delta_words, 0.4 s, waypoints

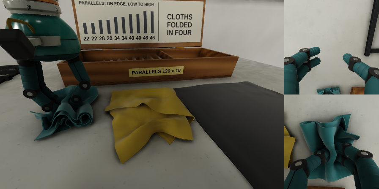R -150 132 195, -3 100 -2, -94 -3 -33, 2, tips 0 -10 146, 12 10 147, -12 9 147. L -451 7 134, -1 100 1, -18 -1 98, 44, tips 0 31 146, 12 -30 147, -12 -30 146. Base. Head -10 30. Camera 153, 0 50 87, 100 0 0

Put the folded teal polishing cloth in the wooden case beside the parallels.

R up 8 tipaway 0 close 2t500511495i500491497m500492497 L right 0 close 1t500500500i500500500m500500500 B500500500
